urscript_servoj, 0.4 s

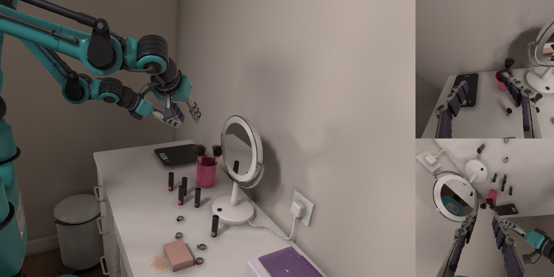R joints 19 4 107 36 68 -74, 581 -216 1143, 53 40 -75, -70 70 -12, 38. L joints -22 17 140 -39 43 -132, 626 50 1027, 84 12 -53, 14 -99 0, 80. Torso joints 131. Camera 243 -981 1457, 43 81 -41, 90 -44 7
servoj([0.3239, 0.0655, 1.8639, 0.6315, 1.1861, -1.2844]) # right
rq_move(171) # right
servoj([-0.3918, 0.2945, 2.4521, -0.6805, 0.7471, -2.3005]) # left
rq_move(79) # left
set_torso([0.131])

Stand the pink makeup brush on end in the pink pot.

halt
